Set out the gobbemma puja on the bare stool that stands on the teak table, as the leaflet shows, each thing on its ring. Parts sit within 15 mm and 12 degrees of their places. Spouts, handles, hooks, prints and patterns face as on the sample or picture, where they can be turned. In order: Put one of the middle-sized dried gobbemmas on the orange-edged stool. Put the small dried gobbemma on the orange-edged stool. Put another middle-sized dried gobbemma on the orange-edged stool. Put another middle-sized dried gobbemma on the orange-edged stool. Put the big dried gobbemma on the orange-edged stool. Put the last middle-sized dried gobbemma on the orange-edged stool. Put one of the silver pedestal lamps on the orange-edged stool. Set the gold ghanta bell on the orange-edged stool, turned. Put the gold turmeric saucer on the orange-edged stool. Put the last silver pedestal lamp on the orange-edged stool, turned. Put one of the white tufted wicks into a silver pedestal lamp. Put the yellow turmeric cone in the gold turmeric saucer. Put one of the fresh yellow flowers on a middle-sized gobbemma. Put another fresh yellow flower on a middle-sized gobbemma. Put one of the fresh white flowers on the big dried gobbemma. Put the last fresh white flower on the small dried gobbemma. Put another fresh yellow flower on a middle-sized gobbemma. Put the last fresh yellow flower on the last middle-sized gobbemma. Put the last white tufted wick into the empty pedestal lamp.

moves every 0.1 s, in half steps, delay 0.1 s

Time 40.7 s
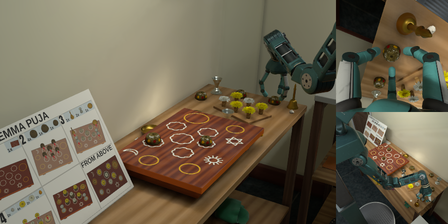C523 R612680719500600500440500420056t500463652i531518653m469518653e628637646

R500520500t500505500i495497500m505497500
R500510500t500505500i495497500m505497500
Rt500505500i498499500m501500500
Rt500502499i496498498m504498498
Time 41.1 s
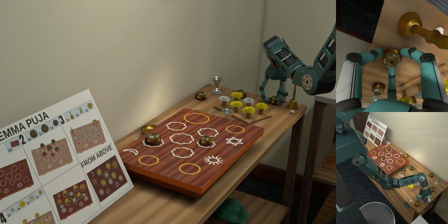C523 R612684719500600500440500420045t500469653i526515653m473515653e628637645

Rt500505498i492495497m509495497
R500500500t500508497i488493495m513492495
R500488500
R498474497t500508497
R488454484
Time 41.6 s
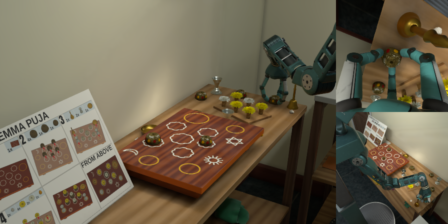C523 R612682718500600500440500420043t500470652i525515652m474515652e628637645

R475440466500496500500
R458444444500484500500
R447458428500476500500
R445474422499470498500
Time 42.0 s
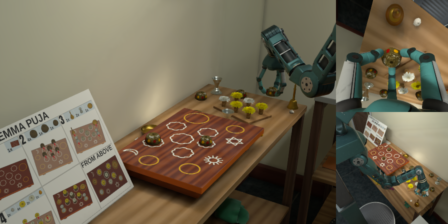C523 R605671709500600501447500415043t500470652i525515652m474515652e626638642

R446484423497464500500
R445490426498462501500
R447492428498462501500
R447494428498464501500
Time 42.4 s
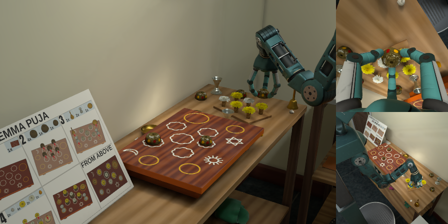C523 R593668693500600501471501404043t500470652i525515652m474515652e625642632

R447494428500464500500
R445494426500462500500
R447494425497462500500
R448492426498464501500
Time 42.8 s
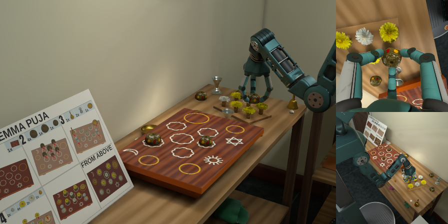C523 R581666676500600501500501400043t500470652i525515652m474515652e626643625

R447492428498464501500
R447494428498464501500
R447494428498462501500
R447492428498462501500
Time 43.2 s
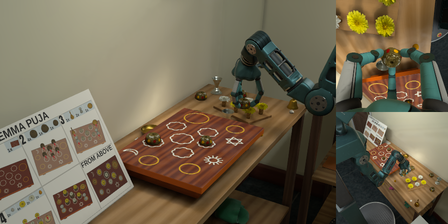C523 R570665660500600500527500404043t500470652i525515652m474515652e624644620

R447492428498464501500
R447494428500464500500
R447492428500462500500
R447492428498462501500
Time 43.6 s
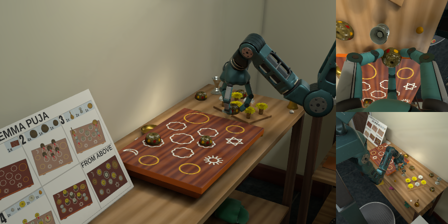C523 R558663644500600501554501416043t500470652i525515652m474515652e620643616

R447494428498464501500
R443492423498466501500
R442492418497468500500
R445496422498478501500
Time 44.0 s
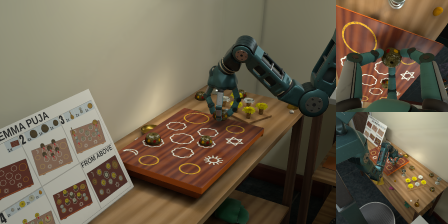C523 R544661625501600500576500435043t500470652i525515652m474515652e612640611

R451502434498488501500
R468512457500494500500
R485518479
R495512494
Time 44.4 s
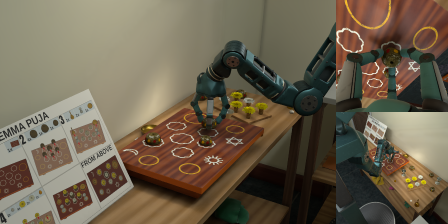C523 R536663614501600501580500440043t500470652i525515652m474515652e607638607

hold
hold
hold
hold
hold
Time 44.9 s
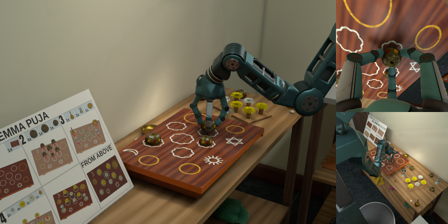C523 R536664614500600500580500440043t500470652i525515652m474515652e608639607

R500498503
hold
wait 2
R500506500
R500514500
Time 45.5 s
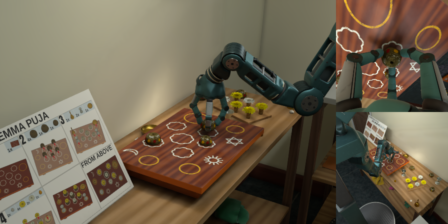C523 R536664614500600500580500440043t500470652i525515652m474515652e608639608

R500516500
R500516500t500506498i491496497m509495497
R500512500t500502499i497499499m503498499
Rt500499500i501500500m499500500
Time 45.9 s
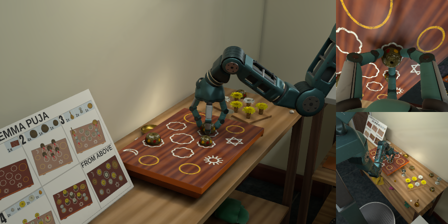C523 R536667614500600500580500440043t500470652i525515652m474515652e609639608

Rt500499500i501501500m499501500
Rt500498500i501501500m499501500
Rt500498500i502501500m498501500
Rt500496500i503502500m496502500
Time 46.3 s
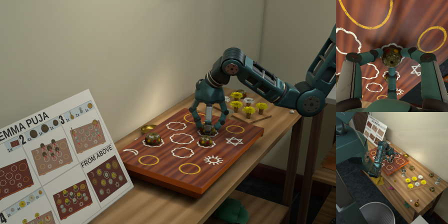C523 R536668614500600500580500440047t500468652i527516652m472516653e609639608

Rt500497500i504502500
hold
R500496500
R500484500
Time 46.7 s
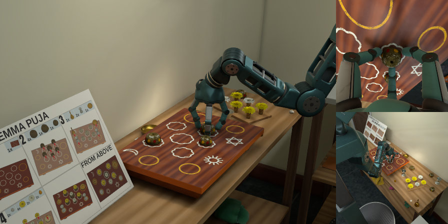C523 R536668614500600500580500440054t500464652i531518652m469518653e609639608

R501468504
R504452509t500499500
R508448524500502500500t500497500i502501500m498501500
R519462553500504500500
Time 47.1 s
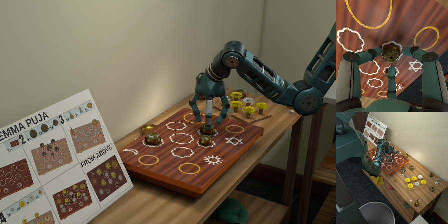C523 R537659616500600500580500440056t500464652i531518652m469518653e606638608

R528480579500506500500i502501500
R534498594500512500500
R536508600500518500500
R538512601500520500500
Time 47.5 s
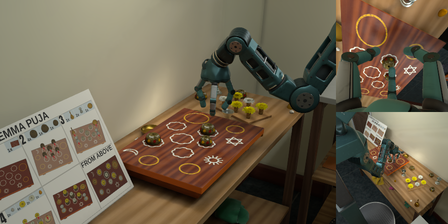C523 R542656631500600500577500436060t500462652i533519653m467519653e608639614

R538512601500522500500
R536512600502522499500
R536512600502522499500
R538512601500522500500
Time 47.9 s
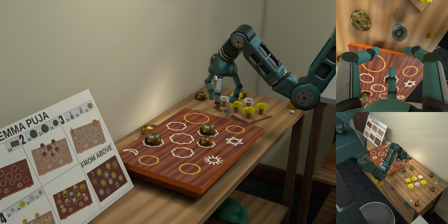C523 R550659653500600500565500424060t500461652i533519653m467519653e612640622

R538512601500522500500
R535512601502522499500
R536512600503524500500
R538512601503524500500
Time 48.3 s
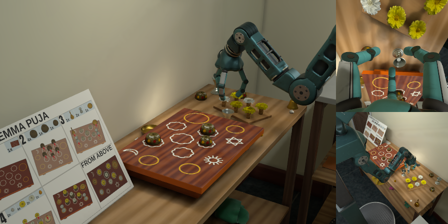C523 R560662678500600499549499413060t500461652i533519653m467519653e614638632

R538512601502522499500
R536512600502522499500
R536512600503522500500
R536512600503522500500
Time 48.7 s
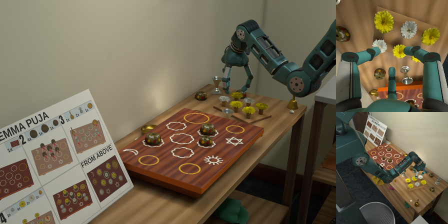C523 R567664698500600499535499407060t500461652i533519653m467519653e614636640

R536512600500522500500
R536512600500520500500
R534518597503516500500
R530532585503510500500
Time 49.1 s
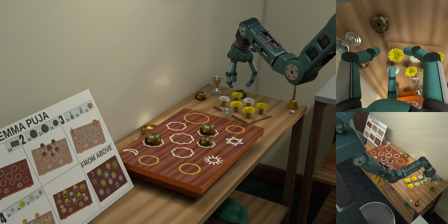C523 R575667720500600499520499402060t500461652i533519653m467519653e614629652

R524538562503506500500
R512534533
R504526512
R498514501
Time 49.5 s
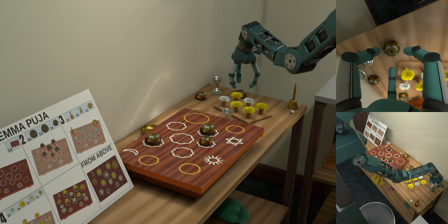C523 R580674735500600500514500401060t500461652i533519653m467519653e615624660

R499504498500500500500
hold
hold
R500506500
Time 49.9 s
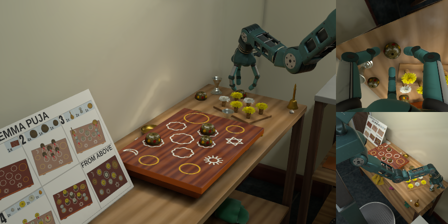C523 R580676735500600500514500401060t500461652i533519653m467519653e615624660

R502516499t500502500i497499500m503498500
R502528499t500504500i496497500m505497500
R502534499t500504500
R502530499t500504500i496497500m505497500
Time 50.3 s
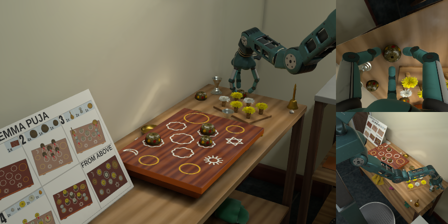C523 R581680735500600500514500401054t500464652i531518653m470517653e615625660

R502520499t500504500i496497500m505497500
R500510500t500504500i496497500m505497500
Rt500504501i496497500m505497500
Rt500501500i498499499m502499499
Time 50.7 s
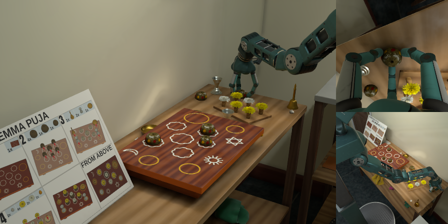C523 R581684735500600500514500401044t500469653i526515653m475515653e616625660

Rt500503499i494497498m506496498
R500500500t500507497i490494496m511494495
R500490500t500509497i489493496m512493495
R499474498t500508497
R493450490
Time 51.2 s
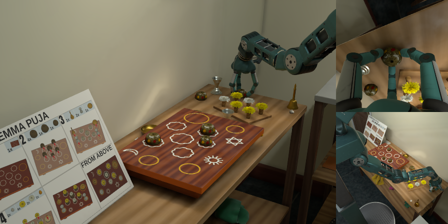C523 R581683735500600500514500401042t500469652i525515652m476514652e616625660

R484432475
R470430453500504500500
R458440434499506498500
R449458421499506498500
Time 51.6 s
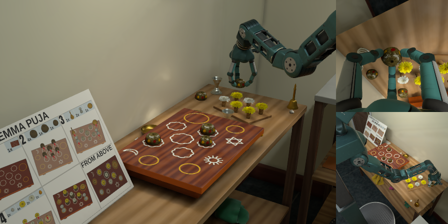C523 R575667725500600500512500401042t500470652i525515652m476514652e613627655

R444472414500508500500
R443482410500508500500
R443490410497508500500
R443494410497510500500
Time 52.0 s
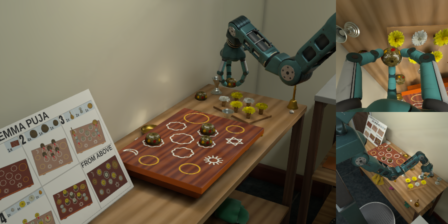C523 R564663708500600501507501400042t500470652i525515652m476514652e609630647

R443496410499510498500
R442498411500508500500
R442498411498508501500
R443496410497508500500
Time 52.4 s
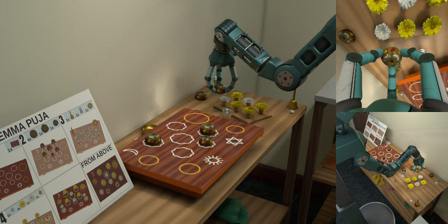C523 R551662688500600501500501400042t500470652i525515652m476514652e603631638

R443496410499508498500
R443496410500508500500
R443496410500508500500
R443496410500510500500
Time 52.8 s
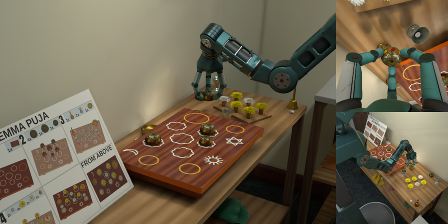C523 R539661668500600500493500400042t500470652i525515652m476514652e596629630

R442496411498510501500
R442498411498508501500
R443498410499508498500
R443496410499508498500
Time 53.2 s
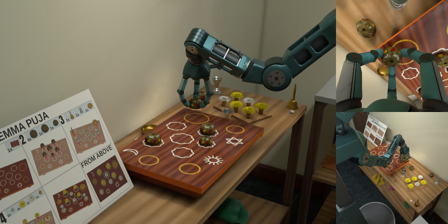C523 R526661648500600500486500401042t500470652i525515652m476514652e587624621

R445496412498506501500
R449500418498504501500
R457506432
R472514456
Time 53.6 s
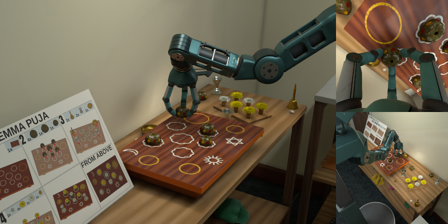C523 R514661630500600500482500402042t500470652i525515652m476514652e577615612

R486518478
R495512494
R499504498
hold
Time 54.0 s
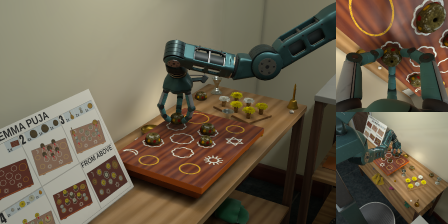C523 R512664625500600500482500402042t500470652i525515652m476514652e574611609

hold
R500506503
R500512503
R501514502
R501514502t500506498i492495497m508495497
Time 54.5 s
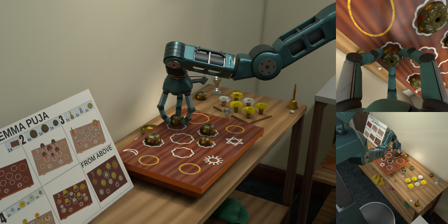C523 R512665625500600500482500402042t500470652i525515652m476514652e574611609

R500510500t500502499i497498499m503498499
R500504500t500499500i501500500m499500500
Rt500499500i501501500m499501500
R500500500t500498500i502501500m498501500
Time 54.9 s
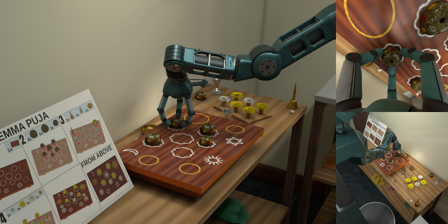C523 R512667625500600500482500402044t500469652i526515652m475515653e574612609

Rt500498500i502501500m498501500
Rt500496500i503502500m497502500
Rt500497500i504502500m495503500
R500496500
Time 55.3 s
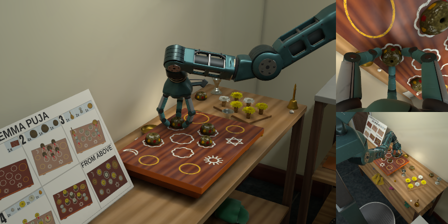C523 R512667625500600500482500402052t500464652i530517653m471517653e574612609

R500484500
R500470503
R504458509
R511458524t500496501i504502500m497502500
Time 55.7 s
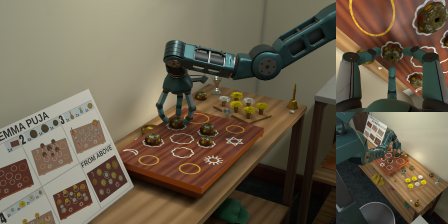C523 R512663626500600500482500402056t500464652i531518653m468518653e574611609

R522470553t500493501i506504500m494503500
R532484581500498500500t500494500
R538494596
R542496604500496500500
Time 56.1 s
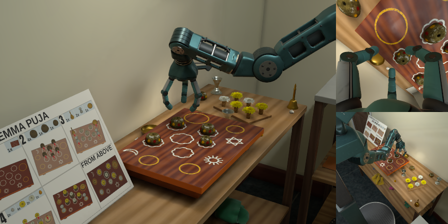C523 R517657639500600500483500401068t500458653i537521653m464521653e577615615

R542500604
R539510600502496499500
R538526596502496499500
R536544585500496500500
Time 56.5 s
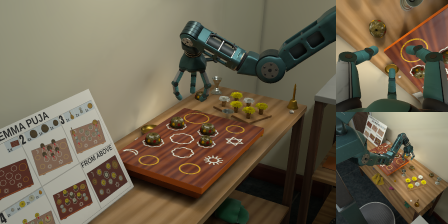C523 R527659664500600500486500401069t500457652i537522653m463521653e585621628

R525562564
R514568539501498502500
R507554517
R504534505
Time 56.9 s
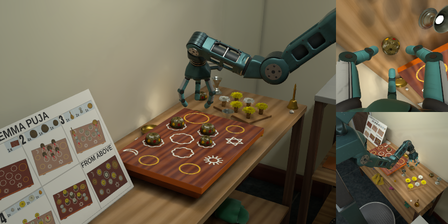C523 R531671674500600499488499401069t500457652i537522653m463521653e589623632

R500514500
hold
hold
R501508502
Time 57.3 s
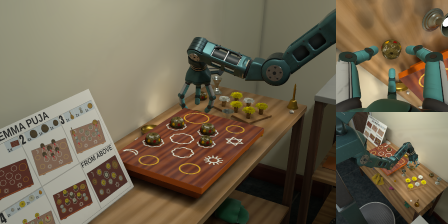C523 R531674674500600500488500401069t500457652i537522653m463521653e590624632

R504520502t500503500i497499500m503498500
R504532502t500505500i496497500m505497500
R503540500
R501536502t500505500i495497500m505497500
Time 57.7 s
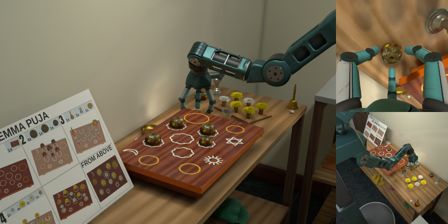C523 R532680675500600500488500401063t500460652i535520653m466520653e591625632

R500524500t500505500i495497500m505497500
R500510500t500505500i495497500m505497500
Rt500502500i495497500m500500499
Ri497498499m504498499
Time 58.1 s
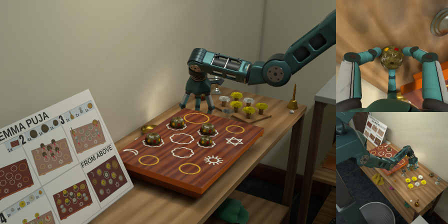C523 R532684675500600500488500401054t500465653i530517653m469518653e591625632

Rt500506498i493496497m508495497
R500500500t500509497i489494496m513492496
R500488500
R499472498
R498444494
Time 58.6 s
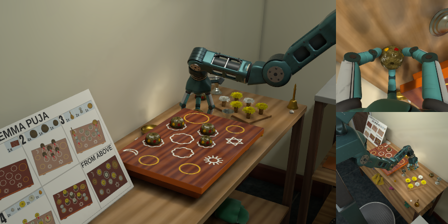C523 R532682675500600500488500401052t500466652i530517652m471517652e591625632

R496420488500498500500
R493408473500496500500i489494496
R490408456499494498500
R486420433500494497500
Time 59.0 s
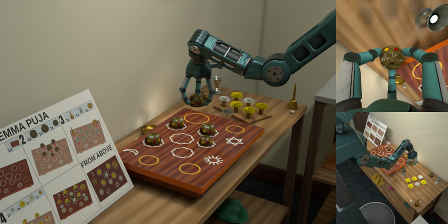C523 R530662669500600500491500400051t500466652i529517652m471517652e588624630

R481438417500494500500
R479462404500492500500
R477480398499492498500
R474494395499494498500
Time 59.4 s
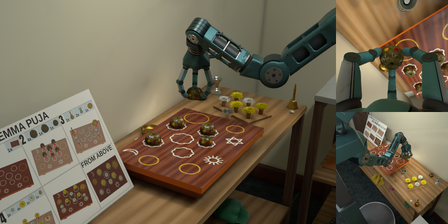C523 R527653651500600500496500400051t500466652i529517652m471517652e585623623

R476504396500494500500
R474508395500492500500
R474508395499492498500
R474510395498494501500
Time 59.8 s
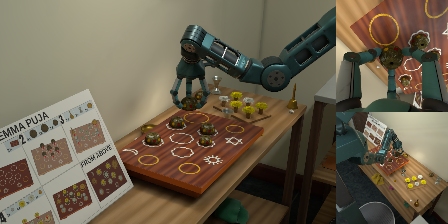C523 R521654628500600501501501400051t500466652i529517652m471517652e583621611

R477514398498494501500
R479524408
R483536426500496500500
R488536454
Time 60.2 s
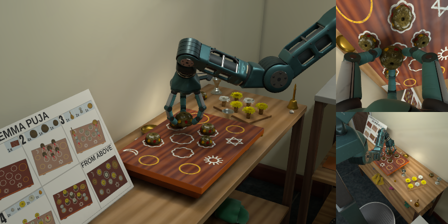C523 R516658607500600501505501400051t500466652i529517652m471517652e580618600

R496530481
R499516496
hold
R501498502498500501500
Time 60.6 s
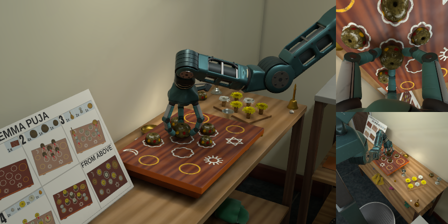C523 R515664602500600501505501400051t500466652i529517652m471517652e580617597

hold
hold
R501508502
R501514502
